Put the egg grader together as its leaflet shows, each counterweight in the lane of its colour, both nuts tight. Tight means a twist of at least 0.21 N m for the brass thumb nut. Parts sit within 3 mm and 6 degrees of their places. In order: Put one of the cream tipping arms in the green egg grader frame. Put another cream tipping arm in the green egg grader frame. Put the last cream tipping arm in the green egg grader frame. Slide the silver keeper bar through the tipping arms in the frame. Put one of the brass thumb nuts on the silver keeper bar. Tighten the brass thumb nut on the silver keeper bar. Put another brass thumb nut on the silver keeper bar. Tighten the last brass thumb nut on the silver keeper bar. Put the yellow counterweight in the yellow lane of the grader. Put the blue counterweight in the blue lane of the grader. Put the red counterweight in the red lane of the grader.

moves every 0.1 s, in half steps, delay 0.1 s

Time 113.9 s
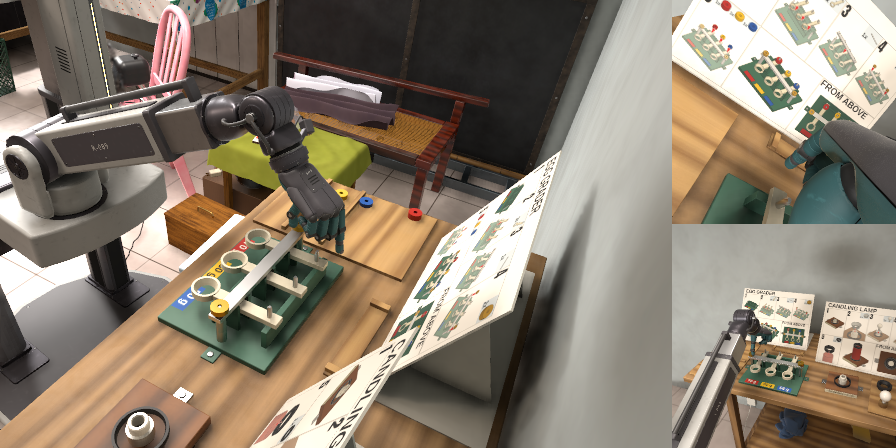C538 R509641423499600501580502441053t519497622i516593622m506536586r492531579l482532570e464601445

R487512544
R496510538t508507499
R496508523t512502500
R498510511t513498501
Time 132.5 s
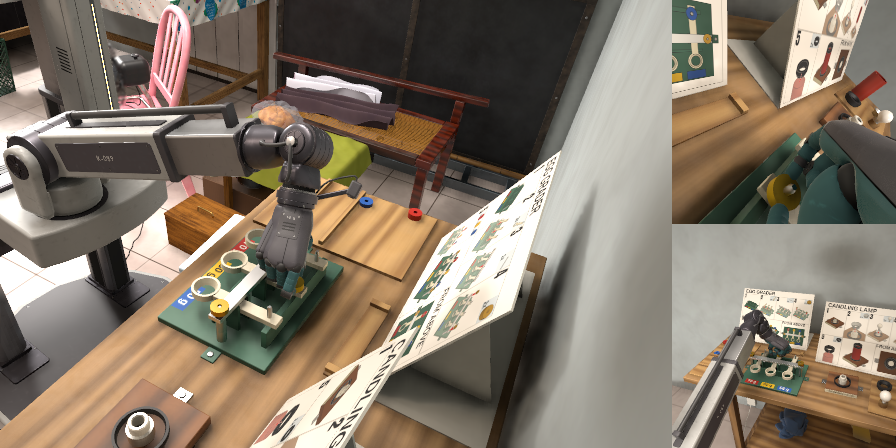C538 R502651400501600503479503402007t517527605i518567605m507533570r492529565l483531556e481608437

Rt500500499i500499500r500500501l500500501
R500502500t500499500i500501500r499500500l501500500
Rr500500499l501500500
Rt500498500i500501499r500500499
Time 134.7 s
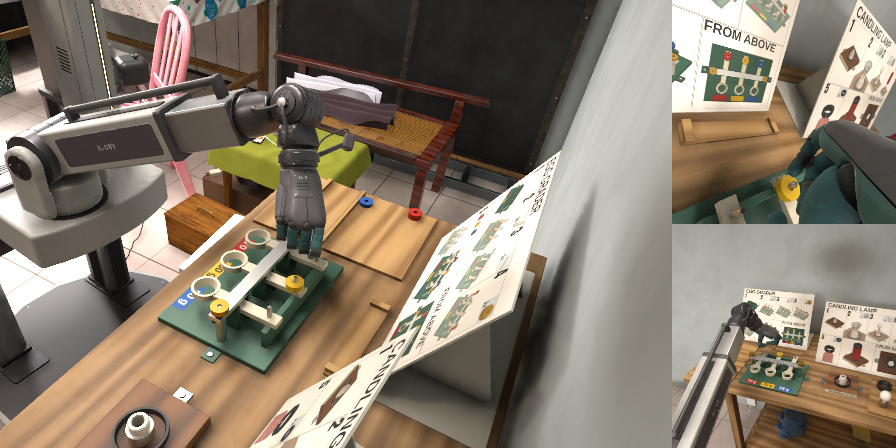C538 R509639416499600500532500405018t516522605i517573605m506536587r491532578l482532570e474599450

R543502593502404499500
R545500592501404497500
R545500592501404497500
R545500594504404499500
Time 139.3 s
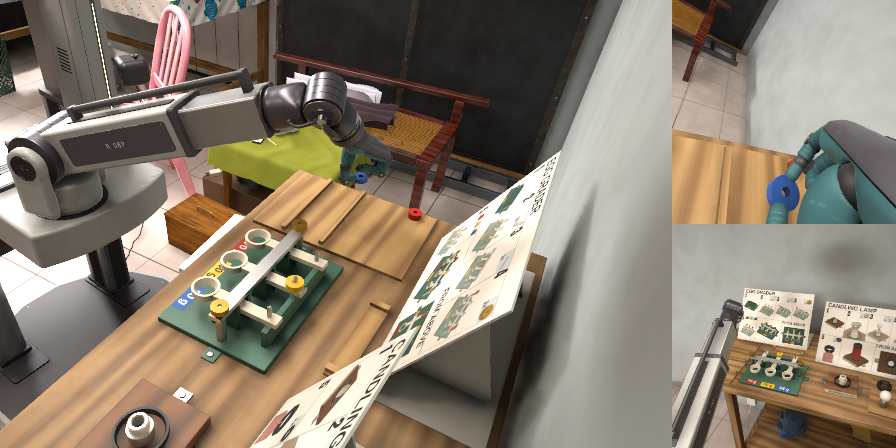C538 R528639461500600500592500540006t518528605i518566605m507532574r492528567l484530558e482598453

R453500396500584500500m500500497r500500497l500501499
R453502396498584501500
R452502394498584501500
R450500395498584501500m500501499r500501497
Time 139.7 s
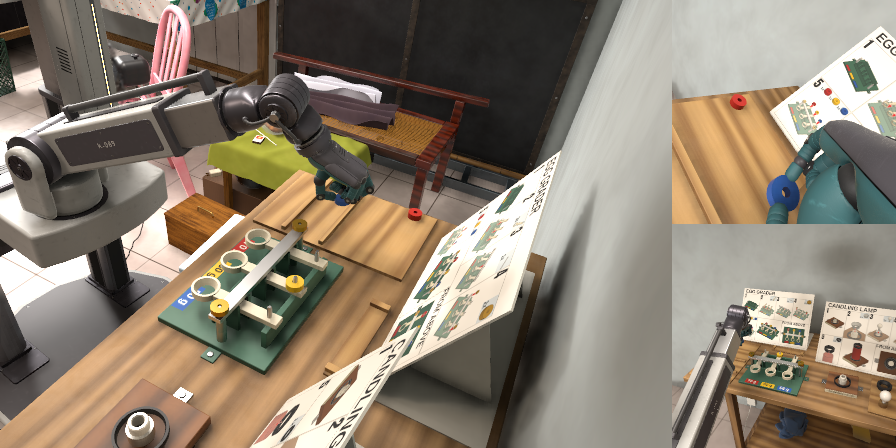C538 R519639440500600501598500481006t518528605i518566605m507532571r492528565l483531557e469599449

R450500395498584501500
R453502396498584501500
R453502396496586501500
R453502396497586503500
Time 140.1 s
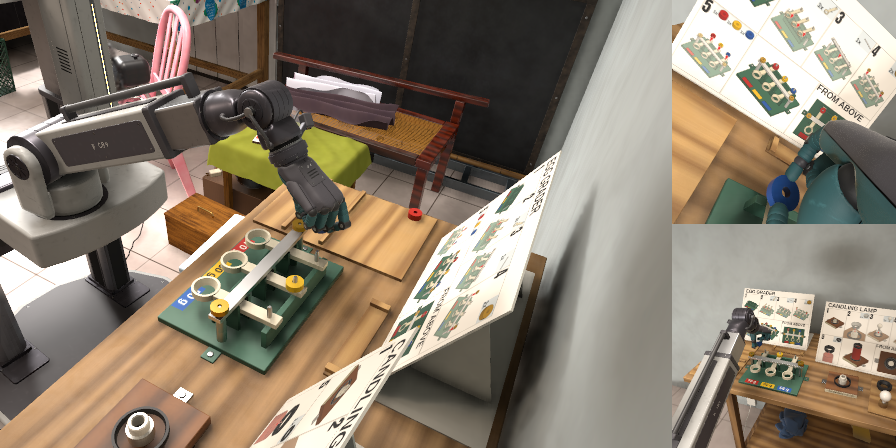C538 R509639418501600501570500428006t518528605i518566605m507532570r492529564l483531557e465599444

R452500394499584503500
R452502394498584501500
R453502396496584501500
R456502403499578503500
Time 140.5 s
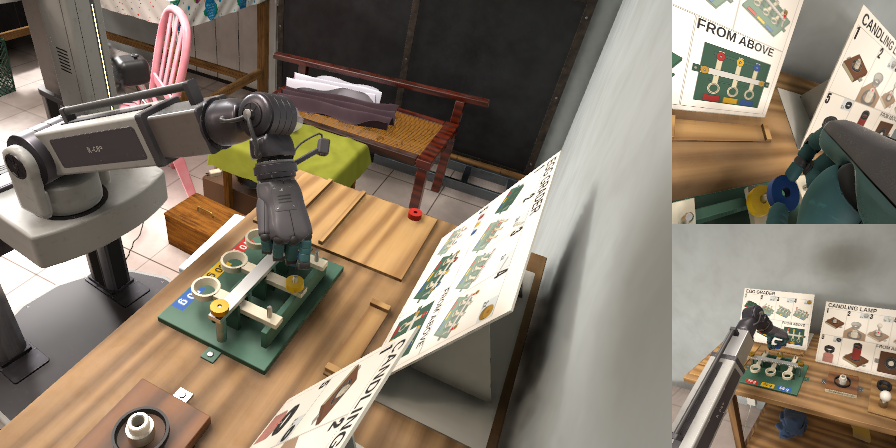C538 R499639397501600500517500401006t518528605i518566605m507532570r492529564l483531557e469598434

R460504415499570503500
R474514439499548503500
R487522466499526503500
R495518487499510503500
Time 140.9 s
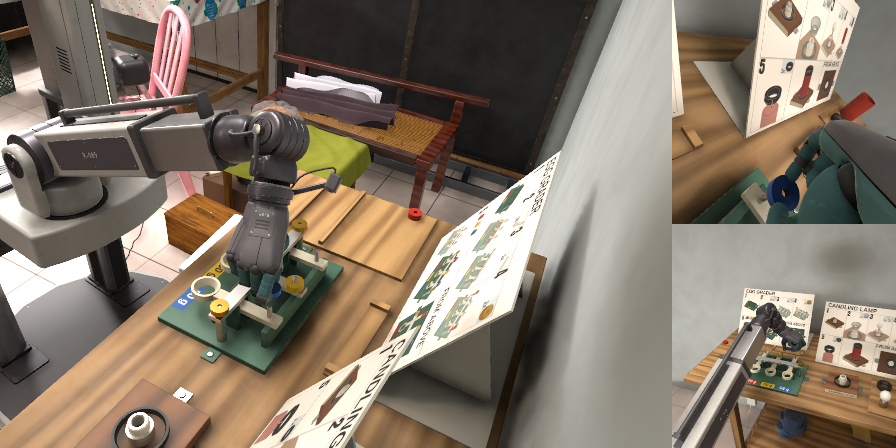C538 R493641384501600500481500402006t518528605i518566605m507532570r492529564l483531557e474600424

hold
hold
hold
R502512495506500498500
R503522492511500496500t500507496i501494498
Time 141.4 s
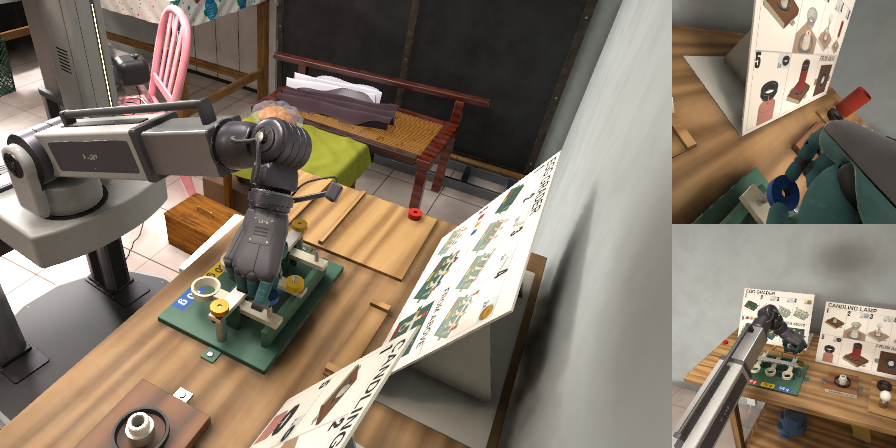C538 R493642384500600500480500402006t518528605i518566605m507532570r492529564l483531557e474601423

R502524495511500496500
R501520497
R501520497
R501522497
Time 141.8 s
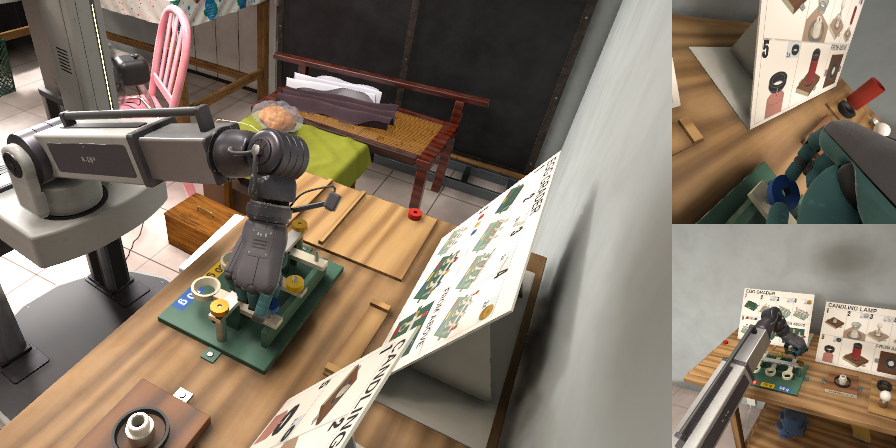C538 R493647383502600506480506402006t518528604i518566605m507532570r492529564l483531557e474604421

R500522500
R500520500
R500512500
hold
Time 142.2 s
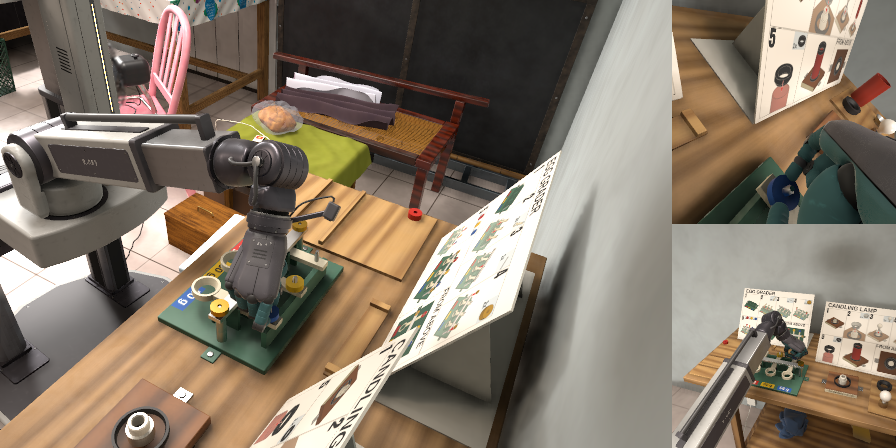C538 R493651383502600506480506402006t518528604i518567605m507532570r492529564l483531557e474607421

hold
Rt500505498i501495499
Rt500502499i500498499r500500499
Rt500499500i500501500r500499500
Rr499500500
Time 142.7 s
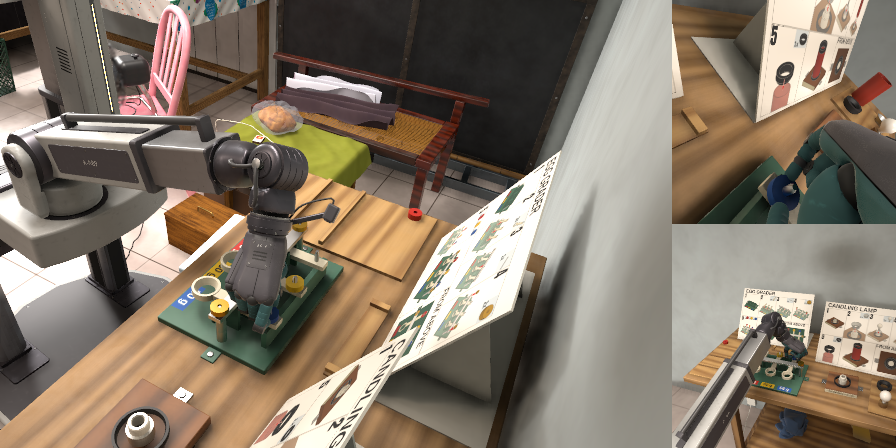C538 R493651384502600506480506402007t518528604i518567605m507532570r493529564l483531557e474607421

Rt500498500i500501500r500500499
Ri500501500r500500499
Rt500496501i500503500
Rt499497500i499503500
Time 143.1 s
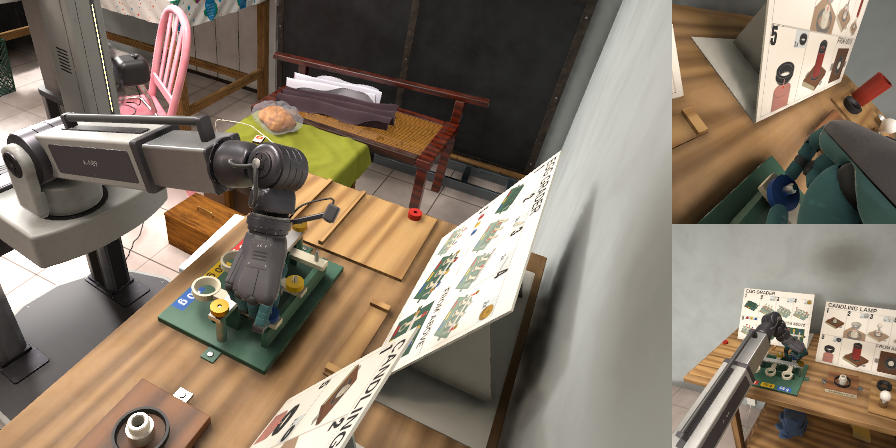C538 R493651384502600506480506402009t518526604i518569605m507532570r493529564l483531557e474607421

Rm500500504r500500502l500500502
Rm500502509r500499505l500500506
Rm500502509r499501509l500501510
Rm500503509r499501506l500500506
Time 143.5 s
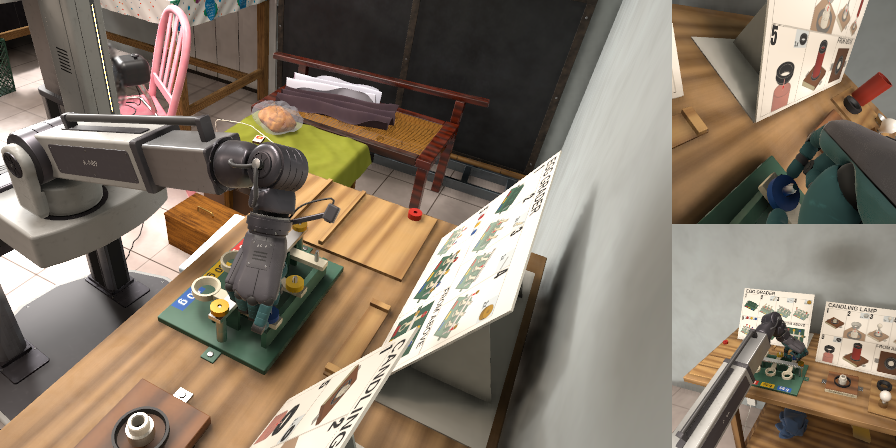C538 R493651384502600506480506402014t517523604i517571605m507533576r493528568l483531560e474607421

Rm500502508r499501504
Rm500501506r500501503l500501502
Rm500501504r500501503
R502496499t500499500i500502500r500501503l500501502
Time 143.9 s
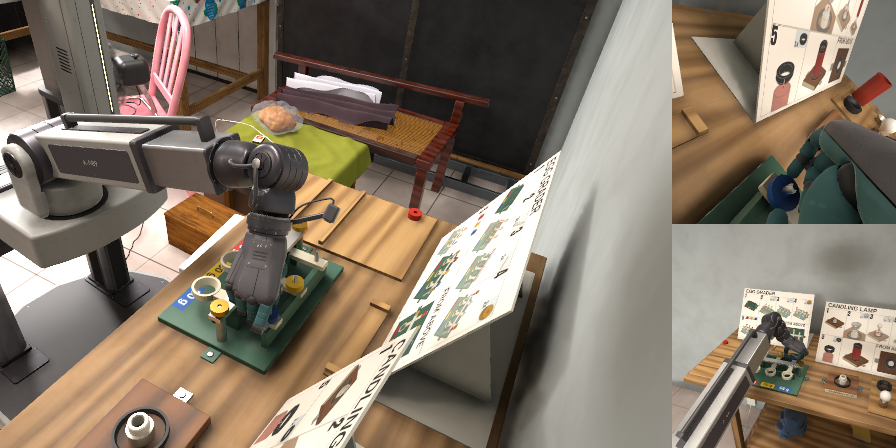C538 R493651384502600506480506402015t517523604i517572605m507535585r492530575l482531565e474607421

R502476499496500501500t500498500r499501503l500501505
R507456506494500502500
R524446527493498503500r500501501l500501502
R544450553493496503500l500500501
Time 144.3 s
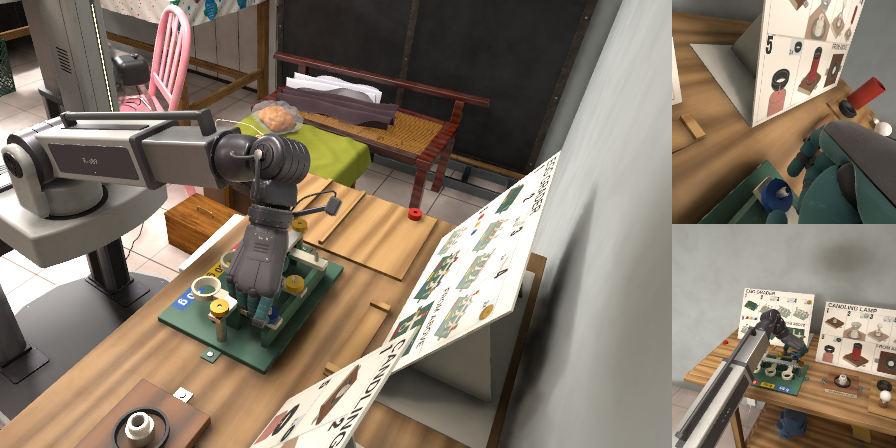C538 R494645385501600503480503402018t517522604i517574606m507536586r491531579l482532570e476601425

R562468577494494502500l500500501
R572488590498492501500
R578500594500492500500
R578502594502492499500
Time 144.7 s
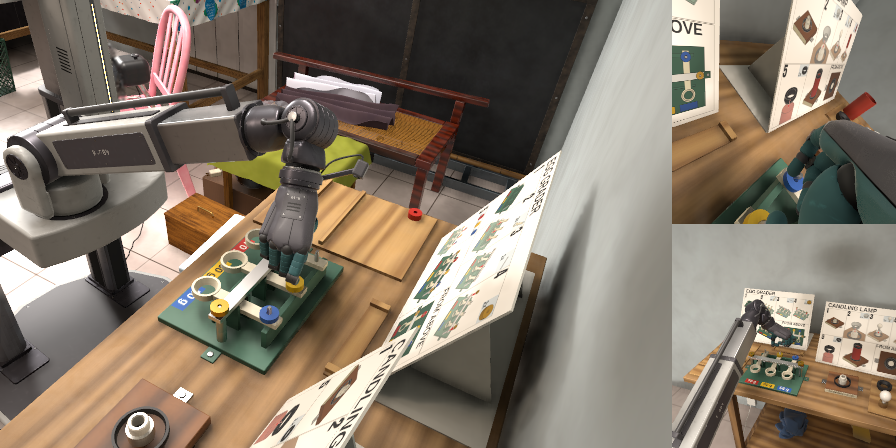C538 R507640401500600499485499401018t517522604i517574605m507536586r492531578l482532570e488598441

R578500594502492499500
R578500594502490499500
R578500594502492499500
R578502594502492499500
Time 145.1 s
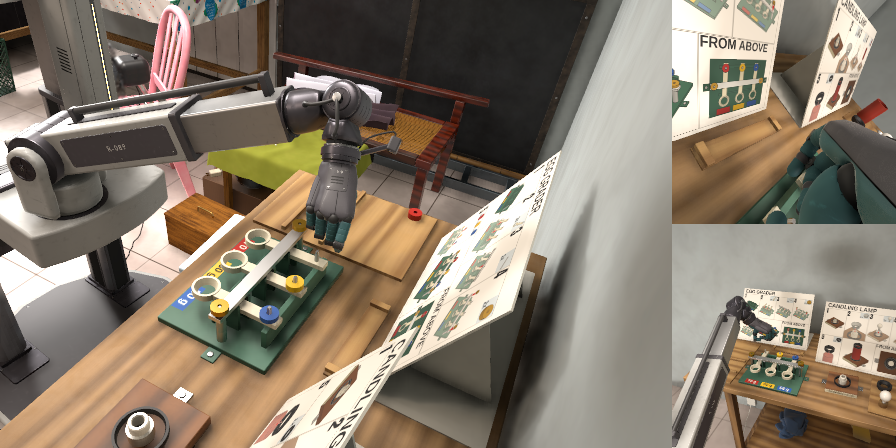C538 R523640422500600499490499400018t517522604i517574605m507536586r492531578l482532570e501598457

R578502594502492499500
R577500592502490499500
R577500592502490499500
R577500592502492499500
